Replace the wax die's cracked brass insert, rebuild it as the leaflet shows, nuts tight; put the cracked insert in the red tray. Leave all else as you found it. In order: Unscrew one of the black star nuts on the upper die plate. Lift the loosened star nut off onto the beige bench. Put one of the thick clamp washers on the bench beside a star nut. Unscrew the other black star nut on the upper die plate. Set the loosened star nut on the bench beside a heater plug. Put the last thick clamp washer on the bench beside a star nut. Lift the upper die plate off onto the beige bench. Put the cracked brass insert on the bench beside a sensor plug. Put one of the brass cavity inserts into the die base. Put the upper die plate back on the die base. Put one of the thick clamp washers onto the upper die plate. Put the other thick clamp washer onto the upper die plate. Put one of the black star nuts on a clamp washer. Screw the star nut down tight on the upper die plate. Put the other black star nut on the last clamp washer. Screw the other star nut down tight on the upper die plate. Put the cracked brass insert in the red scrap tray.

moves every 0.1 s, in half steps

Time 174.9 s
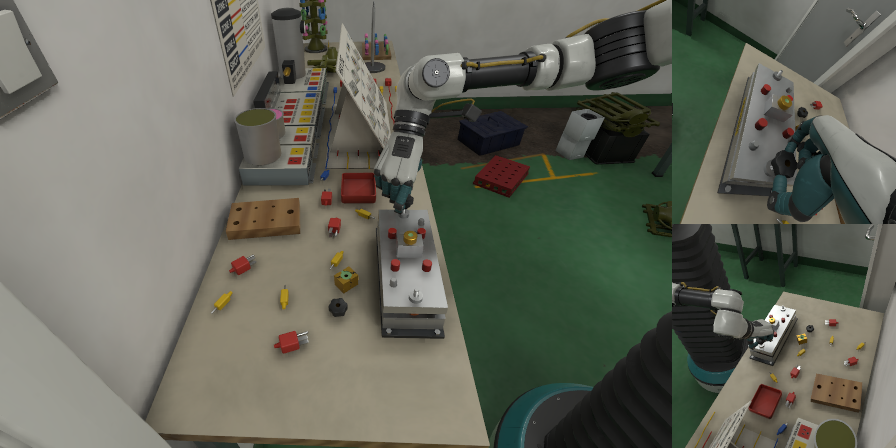C542 R530615389500600500463500407015t517525607i518566607m506545563r490543556l478542551e613550402

R500500497500462500500
R500498497500460500500
R503498498502462499500
R503498498502462499500
R503500498502466499500
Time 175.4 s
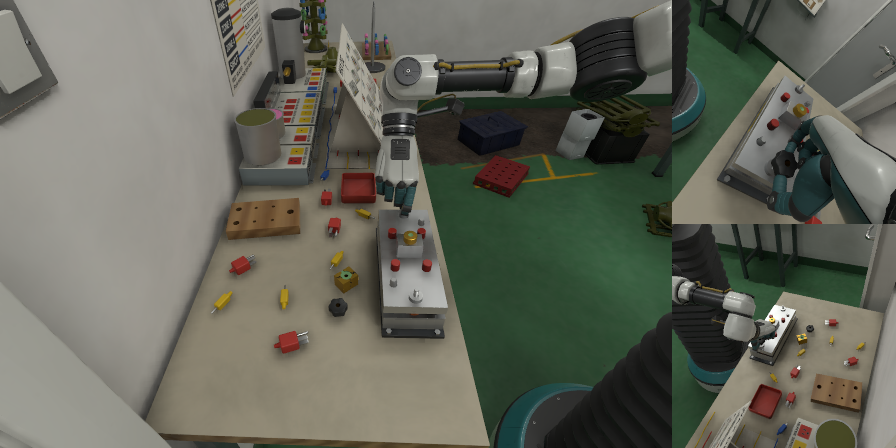C542 R530615389500600500494500400015t517525607i518567607m506545563r490543556l478542551e603550393

R503500498500472500500
R503502498500482500500
R503504498
R503504498
hold
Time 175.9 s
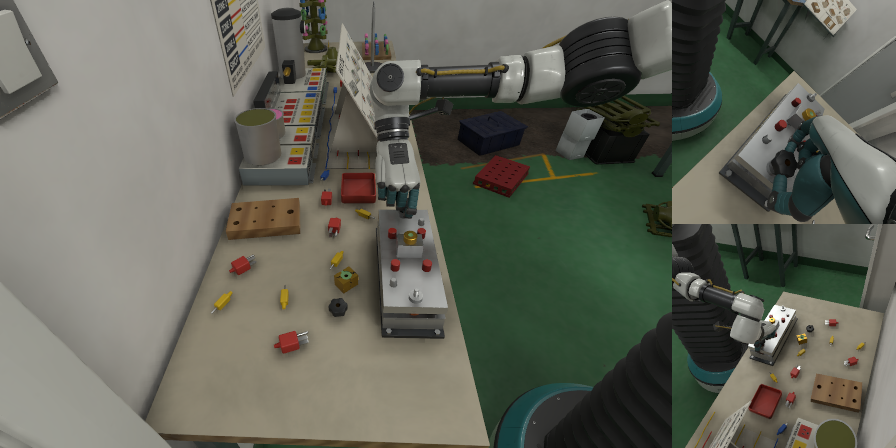C542 R530617389500600500508500400015t517526607i518567608m506545563r490543556l478542551e597549388

hold
R501500502501534502500
R501500504503568500500
R504498505500590500500
R504498505498592501500
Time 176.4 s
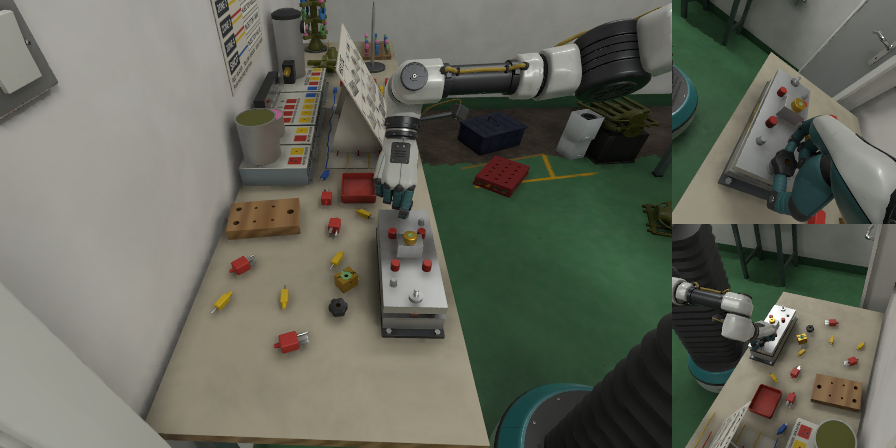C542 R530617389500600501474501403015t518526606i518567607m506545563r490543556l478542551e609552397

R504498502498590501500
R504498502500586500500
R504500502498584501500
R503500500498580501500
R504498499500578503500
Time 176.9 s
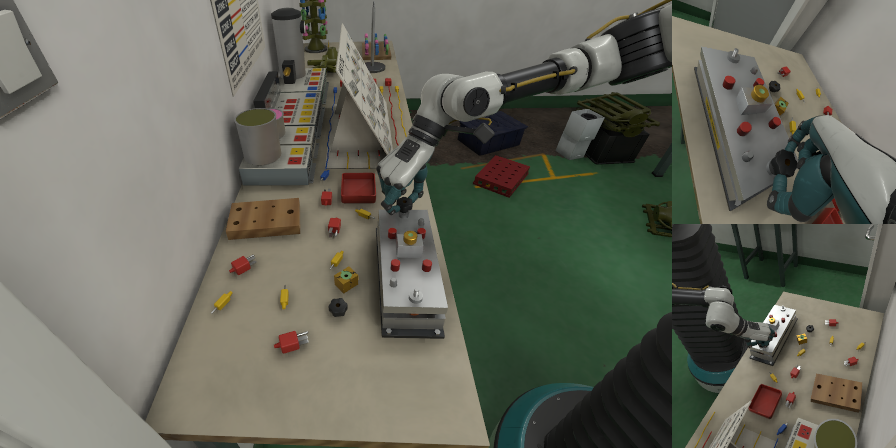C542 R530617390501600500417501444015t517526606i518567607m506545563r490543556l478542551e627551408

R504498499501576502500
R504498499500580500500
R504498499498580501500
R504500499501586502500
R506500498501602502500
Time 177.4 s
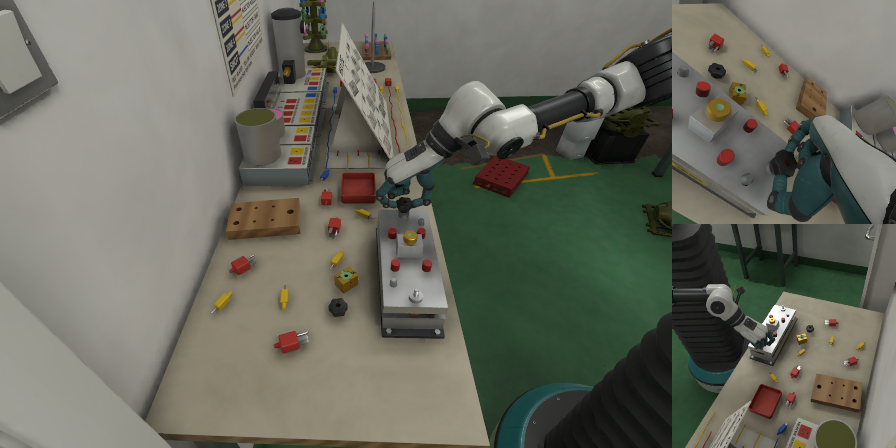C542 R531617390500600500400500506015t517526607i518567607m506545563r490543556l478542551e634560401

R505500496500618500500
R505500496500628500500
R505498496502634499500t499507497
R503500495502634499500
R503500495502632499500
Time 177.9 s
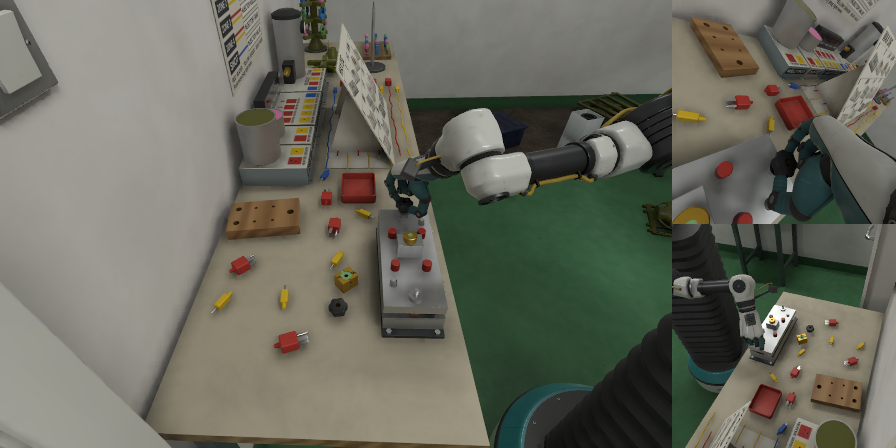C542 R531617389500600499456500590015t517526606i518567607m506545563r490543556l478542551e624573374

R502498496502634499500
R502498496502620499500t500505498i501493498
R502498496502574499500t500502500i500498500
R503498498499516498500t501499500i500501500
R503498500499450498500t501496500i500503499
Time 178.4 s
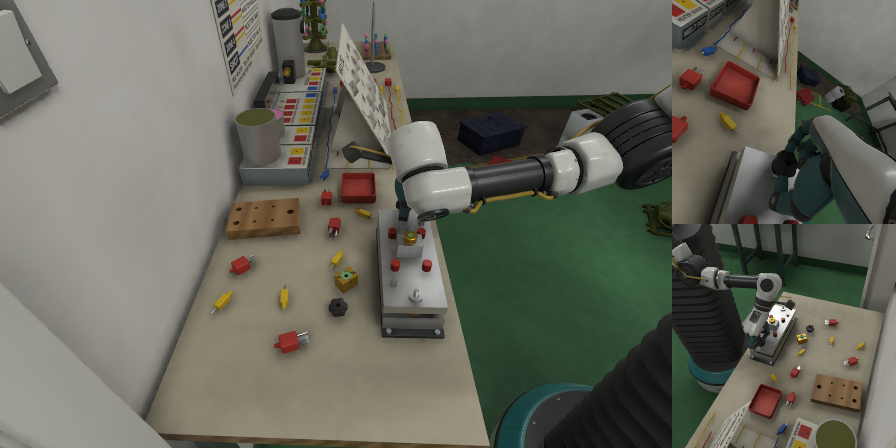C542 R531617389500600500530500596016t516526607i518568608m506545563r490543556l478542551e605568361

R502498503499404498500t500494500i499505499m500500501
R501496504500376500500t500492501i499506500m500499505r500499502l500499501
R498494501500370500500t500495500m500498507r500498506l501498505
R497494500501364502500t500499499m500499507r500498504l500499504
R499496498498366501500t500502499m500500506r500498507l501499506
